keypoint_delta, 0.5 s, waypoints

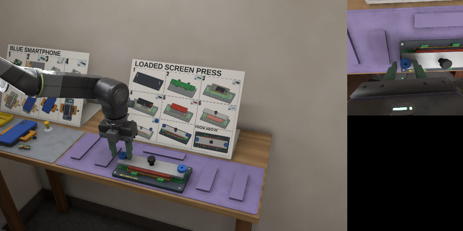R -185 620 777, 0 100 0, 96 0 -29, 44. Base. Camera 677, -1 52 85, 100 3 0

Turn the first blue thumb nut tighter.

R502502502538500488462500512 B500500500
